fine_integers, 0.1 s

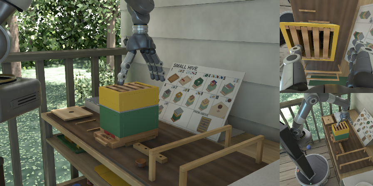R 534 -269 245, -1 0 -100, 81 -58 -1, 152, tips 0 -92 176, 30 91 178, 0 90 178, -30 91 178. Base. Camera -542 -611 445, 93 30 -23, 30 -95 0
53412,-26943,24485,-27902,-14358,114,15230,0,-9166,17625,3034,9065,17790,0,9009,17799,-3034,9127,17761,0,0,0

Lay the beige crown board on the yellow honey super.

53456,-26692,25886,-27908,-14358,109,15230,0,-9240,17604,3034,9076,17781,0,8946,17805,-3034,9082,17779,17,-2,-4
